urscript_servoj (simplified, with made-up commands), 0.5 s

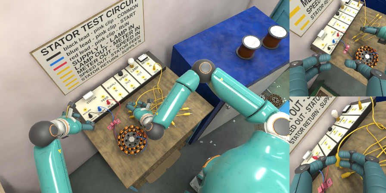R joints 124 32 -92 103 47 -102 -112, 587 -13 86, 79 -30 -54, -59 -61 -52, 3, tips 0 -11 129, 12 9 130, -12 10 131. L joints 115 71 -60 73 -69 84 -125, 637 215 216, 23 -46 -86, -92 -39 -4, 29, tips 0 24 130, 12 -23 131, -12 -22 131. Torso joints 386. Base. Camera 253 241 942, 34 -32 -88, -73 -68 -3
right: servoj([2.1710, 0.5529, -1.5976, 1.8033, 0.8258, -1.7869, -1.9605])
right: rq_move(248)
right: set_thumb([0.000, -0.011, 0.129])
right: set_index([0.012, 0.009, 0.130])
right: set_middle([-0.012, 0.010, 0.131])
left: servoj([1.9997, 1.2322, -1.0473, 1.2678, -1.1961, 1.4709, -2.1829])
left: rq_move(196)
left: set_thumb([0.000, 0.024, 0.130])
left: set_index([0.012, -0.023, 0.131])
left: set_middle([-0.012, -0.022, 0.131])
set_torso([0.386])
set_base([0.000, 0.000, 0.0000])

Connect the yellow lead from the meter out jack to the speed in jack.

right: servoj([2.2373, 0.4997, -1.9047, 1.6850, 0.5871, -1.7481, -2.2000])
right: rq_move(255)
right: set_thumb([0.000, 0.006, 0.116])
right: set_index([0.012, -0.006, 0.121])
right: set_middle([-0.012, -0.006, 0.120])
left: rq_move(195)
left: set_thumb([0.000, 0.023, 0.130])
set_base([0.000, 0.000, 0.0001])
